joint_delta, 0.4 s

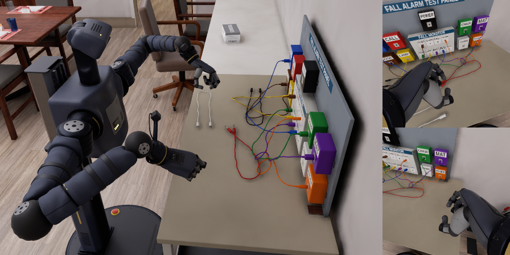R joints 81 86 -60 132 -90 61 -117, 439 -247 225, 4 50 -86, 100 -7 0, 14, tips 17 26 106, 17 67 108, 7 43 75, -10 40 66, -21 39 60. L joints 107 88 -86 132 91 -60 62, 436 250 225, 4 -50 -87, -100 -7 0, 13, tips 17 -27 107, 17 -67 107, 6 -43 74, -10 -40 66, -21 -39 59. Torso joints 592. Base. Camera 593 -1047 941, -14 81 -57, 99 15 -4

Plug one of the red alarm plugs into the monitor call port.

R500498500501498501503499t500500500i499500500m500500500r500500500l500500500 L500502500501501500498499t500500500i500500500m500500500l500501499 B500500630
